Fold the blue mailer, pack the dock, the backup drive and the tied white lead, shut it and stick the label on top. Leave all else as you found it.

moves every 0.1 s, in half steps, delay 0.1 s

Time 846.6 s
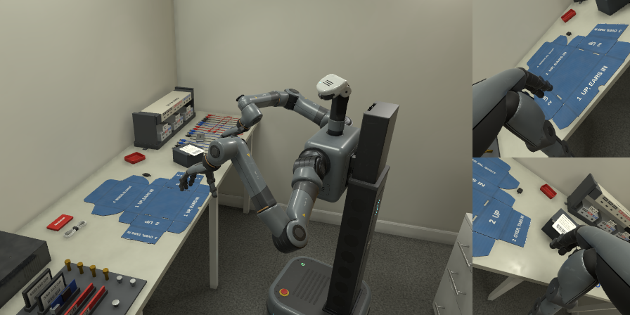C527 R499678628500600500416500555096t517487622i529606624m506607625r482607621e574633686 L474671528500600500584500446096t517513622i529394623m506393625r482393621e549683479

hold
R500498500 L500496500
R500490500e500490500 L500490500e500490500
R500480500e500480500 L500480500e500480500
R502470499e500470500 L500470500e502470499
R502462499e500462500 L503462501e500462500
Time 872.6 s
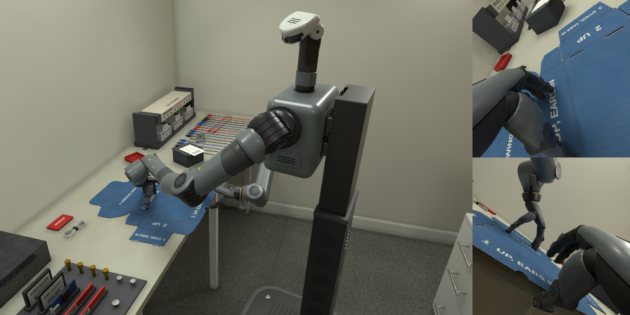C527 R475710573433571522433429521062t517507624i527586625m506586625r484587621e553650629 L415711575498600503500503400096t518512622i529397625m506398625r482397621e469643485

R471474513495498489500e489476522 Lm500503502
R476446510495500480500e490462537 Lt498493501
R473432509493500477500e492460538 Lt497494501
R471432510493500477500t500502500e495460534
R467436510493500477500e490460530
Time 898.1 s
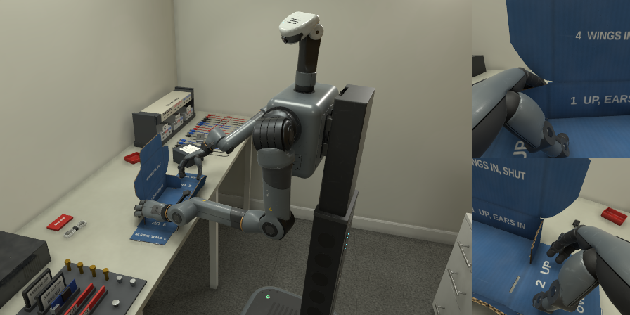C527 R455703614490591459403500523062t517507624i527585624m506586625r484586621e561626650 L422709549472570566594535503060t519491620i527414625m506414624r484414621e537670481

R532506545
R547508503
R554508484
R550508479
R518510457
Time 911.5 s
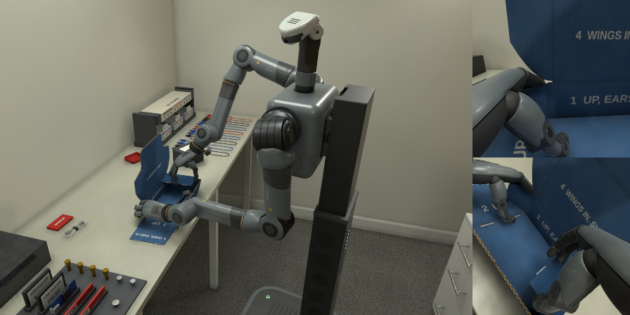C527 R454692583507600501401507484064t516505623i527586624m506587625r484586621e514572623 L422709549472570566594535503060t519490620i527414625m506414624r484414621e537670481

R538508487500498500500e518512531
R518512491496498518500m500498499e533552564
R503516496494500528500e546584582
R498518501494500532500m500499500e552598577
R496518502493500535500e559602568
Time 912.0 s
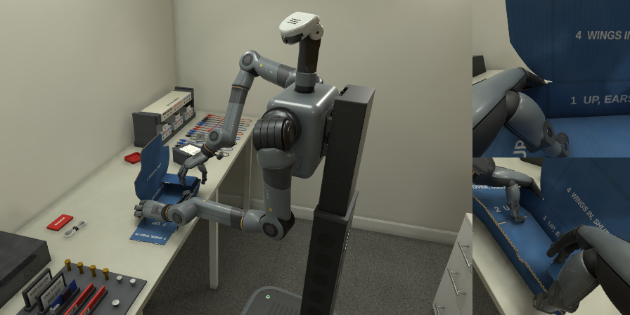C527 R462693581495600499401495484062t516507623i527586624m506585624r484586621e521580634 L422709549472570566594535503059t519490620i527414625m506414624r484414621e537670481

R494516501493500535500e557596550
R487514505496500527500
R471510508497500513500m500501501
R458508510
R455506509 Li500502500
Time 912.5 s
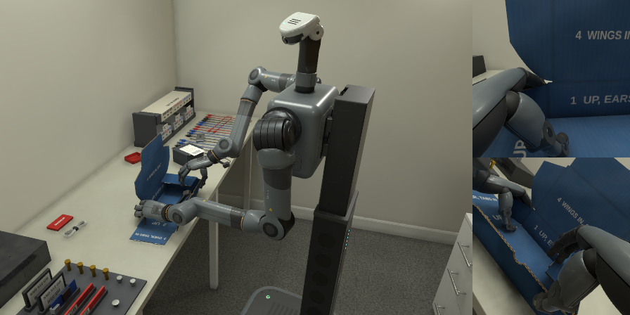C527 R458696582473596496405473485062t516507623i527586624m506585624r484586621e531599644 L422709549472570566594535503059t519490620i527414625m506414624r484414621e537670481

R463508512499500494500
R478516509501500484500
R486522507503500476500t500502500m500501500
R488524508504500473500t500502501
R491526509506500472500e460458464 Li500502501
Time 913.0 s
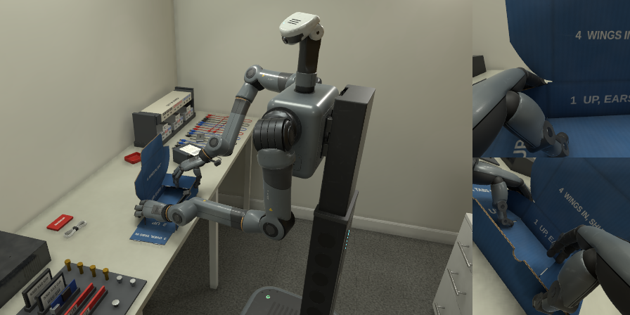C527 R454698583485599497402485484063t517506623i527586624m506586625r484586621e526596641 L422709549472570566594535503059t519490620i527414624m506414624r484414621e537670481

R492528511506500472500t500503501e459462458
R494528514503500480500e470478468
R498528519r500499500e495506496
R498526523e512522514 Li500504500
R500528527t499503500e514526520
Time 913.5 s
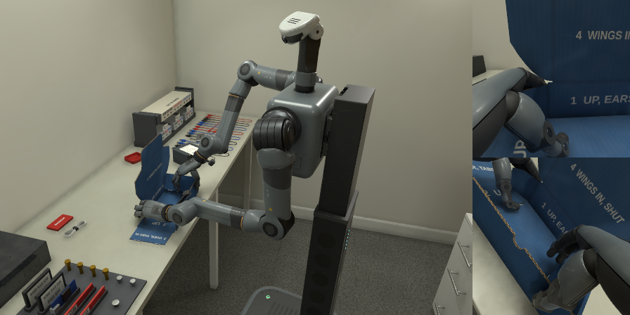C527 R455704586501600500401501484062t518507624i527586624m506587625r484587621e519590634 L422709549471570566594535503060t519490620i527413625m506414624r484414621e537670482

R499528525e514526515
R499528525t498502499e514524513
R499524521e509518509
Rr500498500e505510504
hold
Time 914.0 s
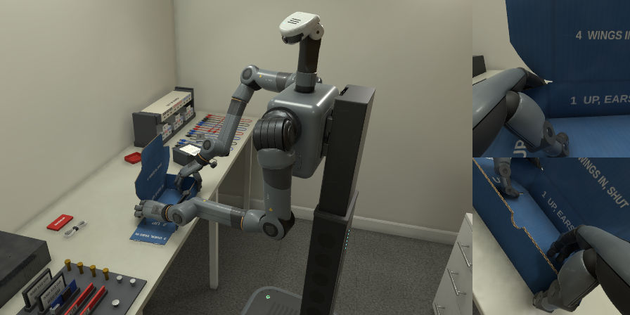C527 R456708590500600500401500483061t517508623i527586624m506587625r484588621e522595637 L422709549471570566593535503059t519490620i527414625m506414624r484414621e537670482

Rr500497500
R496512513499504498500r500496500 L497544499
Rt499501500
hold
Rr500495501
R499510512499498498500
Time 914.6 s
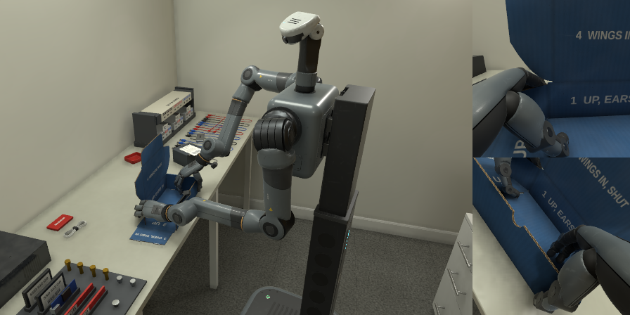C527 R456708590500600500401500483061t517508623i527586624m506587625r484588620e523596638 L422709549471570566594535503059t519490620i527414625m506414624r484414621e537670482

R511510512499490498500r501494501
R515510512499482498500t499500500
R514510515498474496500t500499500r501492500
R507508519498468496500t501499500r501491500
R503506519498464496500r501490500 L499544498
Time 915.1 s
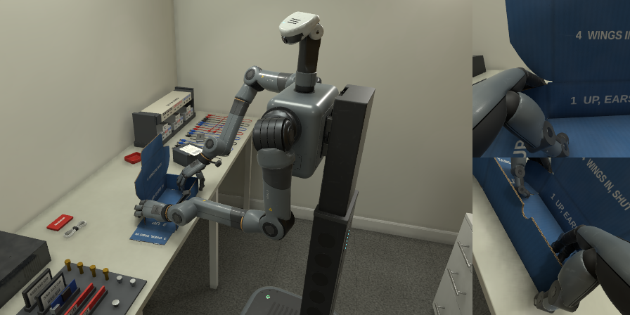C527 R459709592499600501405500469061t516508623i527586624m506587625r484590621e527597641 L422709549472570566594535503060t519490620i527414625m506414624r484414621e537670481

R501506520499464498500
R497506521499466498500r501491500
R494504523501466497500
R489502523503466496500
R485500523505466493500
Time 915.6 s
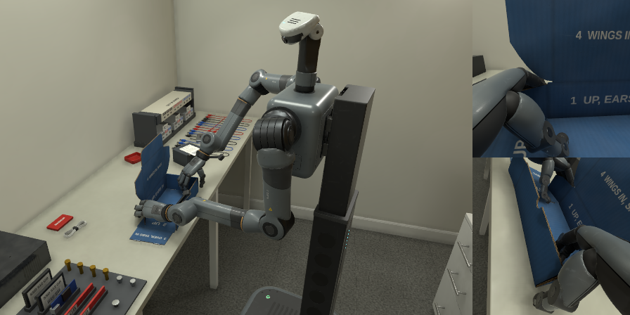C527 R460709596500600501421501438062t517508623i527586624m506587625r484586621e533602645 L422709549472570566594535503060t519490620i527414625m506414624r484414621e537670481

R482500522507466492500r501493499e479500486 Li500502500
R479498524510466493500e478500484
R478498523510466493500r500496499
R477498521512474501500
R477500516515484512500r500497499
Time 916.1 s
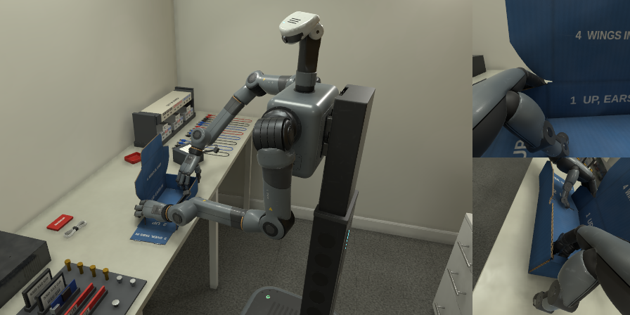C527 R458707600505600508446510416062t517508623i527586624m506587625r484583621e528603641 L422709549471570566594535503059t519490620i527414625m506414624r484414621e537670482

R477500512521492523500r500498500
R478498509522496529500
R478498509520498530500r500498500
R478498509521498532500
R479500506521498532500
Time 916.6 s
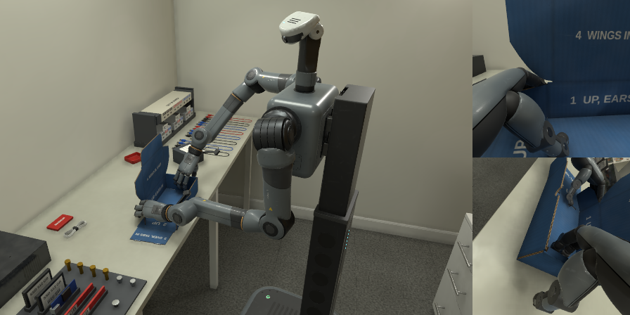C527 R453706603484596525452514413062t517508623i527586624m506587625r484585621e527599641 L422709549472570566594535503059t519490620i527414625m506414624r484414621e537670482

R479500506520498530500r500498500
R479502506520496530500
R479502506520496530500
R479502508520498530500m500499500
R478502509520498530500r500498500
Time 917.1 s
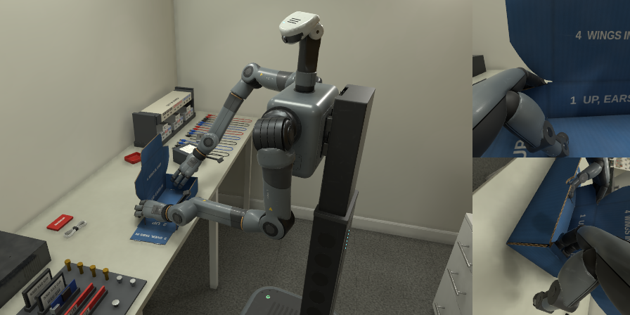C527 R448705604457581541450516415062t517508623i527586624m506587625r484585621e523593638 L422709549472570566594535503059t519490620i527414625m506414624r484414621e537670482

R479504508520496530500e492520493
R478504509520496530500r500499500e504532503
R479506508520498530500r500501500e507544505
R477504507520498530500r500502500e509548504
R482504505516498523500e509540504
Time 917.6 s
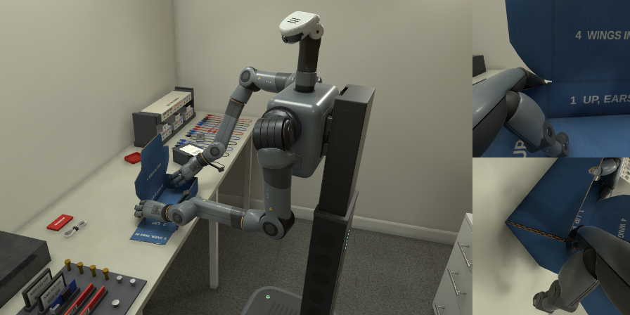C527 R443703606435556552448517416063t517508623i527587624m506587625r484584621e521598636 L422709549471570566594535503059t519490620i527414625m506414624r484414621e537670482

Ri500498500m500498499
R492506502i500497500
Ri500497501
hold
Ri499487500 Li500503501
